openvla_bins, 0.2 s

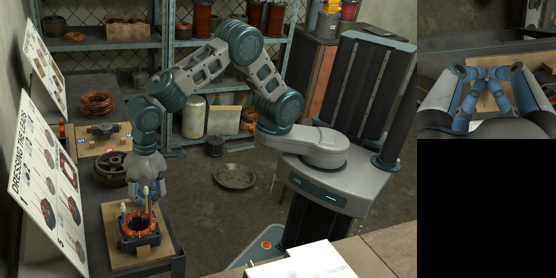R -172 160 978, -8 84 53, -50 43 -75, 11, tips 0 -15 158, 16 0 157, 0 15 157, -15 0 157. Base. Camera 704, 8 -84 -53

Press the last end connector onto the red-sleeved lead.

128 128 128 128 128 128 1 128 131 128 126 128 128 128 125 128 131 128 128 128 128 128
